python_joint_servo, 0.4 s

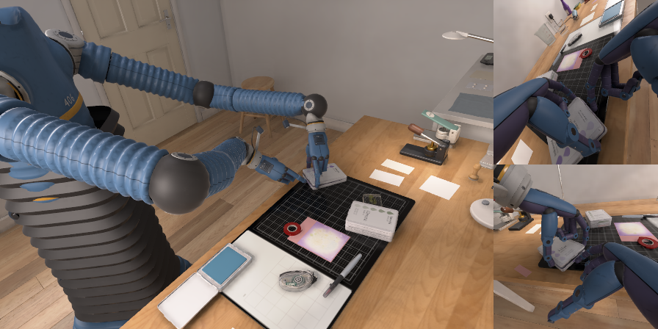R joints 80 26 -113 103 -164 77 -4, 761 4 24, 57 47 -68, 57 -82 -9, 74, tips 15 -20 141, 15 102 143, 7 34 80, -9 31 70. L joints 59 14 -57 64 82 -74 -50, 827 -37 32, -9 0 -100, -4 100 0, 63, tips 14 13 141, 14 -96 142, 6 -35 73, -9 -33 64. Torso joints 397. Camera 638 -938 731, -3 82 -57, 99 -5 -12
right.servo_j([1.388, 0.454, -1.967, 1.802, -2.858, 1.350, -0.078])
right.gripper.move(0.074)
right.move_thumb(0.015, -0.020, 0.141)
right.move_index(0.015, 0.102, 0.143)
right.move_middle(0.007, 0.034, 0.080)
right.move_ring(-0.009, 0.031, 0.070)
left.servo_j([1.027, 0.240, -0.993, 1.110, 1.437, -1.291, -0.878])
left.gripper.move(0.063)
left.move_thumb(0.014, 0.013, 0.141)
left.move_index(0.014, -0.096, 0.142)
left.move_middle(0.006, -0.035, 0.073)
left.move_ring(-0.009, -0.033, 0.064)
torso.move(0.397)

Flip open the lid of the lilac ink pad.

right.servo_j([1.387, 0.454, -1.967, 1.800, -2.858, 1.346, -0.079])
right.move_index(0.015, 0.103, 0.142)
left.servo_j([1.025, 0.248, -0.980, 1.125, 1.445, -1.289, -0.880])
left.gripper.move(0.048)
left.move_thumb(0.015, 0.008, 0.142)
left.move_index(0.015, -0.091, 0.143)
